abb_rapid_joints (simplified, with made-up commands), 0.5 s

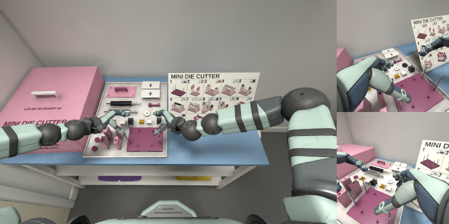R joints 93 27 54 113 1 39 -17, 474 53 165, 0 71 -70, 100 0 1, 81, tips 13 -11 103, 18 89 104, 3 90 105, -10 90 102. L joints 106 65 36 116 -4 7 -41, 476 183 160, 0 -67 -74, -100 1 -1, 81, tips 12 10 103, 18 -86 105, 4 -90 106, -10 -90 102. Torso joints 839. Base. Head 0 55. Camera 127 0 742, 58 0 -82, -1 -100 0
T_ROB_R: MoveAbsJ [92.6,26.5,53.9,113.4,1.4,38.8,-17.0], v10, fine, tool0;
T_ROB_R: g_MoveTo 80.6;
T_ROB_R: Set_thumb [13.1,-10.7,103.0];
T_ROB_R: Set_index [17.7,89.0,104.3];
T_ROB_R: Set_middle [3.3,89.6,105.3];
T_ROB_R: Set_ring [-10.5,90.3,102.1];
T_ROB_L: MoveAbsJ [106.1,64.9,35.5,115.6,-4.1,7.2,-40.7], v10, fine, tool0;
T_ROB_L: g_MoveTo 80.6;
T_ROB_L: Set_thumb [12.2,10.3,103.3];
T_ROB_L: Set_index [17.8,-85.7,105.3];
T_ROB_L: Set_middle [3.7,-89.7,105.5];
T_ROB_L: Set_ring [-10.4,-90.2,101.9];
Set_torso [839.0];
Set_base [0.0,0.0,0.0];
Set_head [-0.4,54.7];

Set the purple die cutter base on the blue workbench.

T_ROB_R: MoveAbsJ [90.6,26.1,52.4,111.8,-2.0,38.7,-19.5], v40, fine, tool0;
T_ROB_R: Set_thumb [12.5,-10.3,103.3];
T_ROB_R: Set_ring [-10.6,89.9,102.2];
T_ROB_L: MoveAbsJ [102.6,63.6,35.2,114.2,-7.8,7.4,-42.5], v40, fine, tool0;
T_ROB_L: Set_thumb [12.3,10.4,103.3];
T_ROB_L: Set_index [18.0,-89.1,103.6];
T_ROB_L: Set_middle [3.7,-89.9,105.5];
T_ROB_L: Set_ring [-10.5,-90.5,101.9];
Set_base [0.0,0.1,0.0];
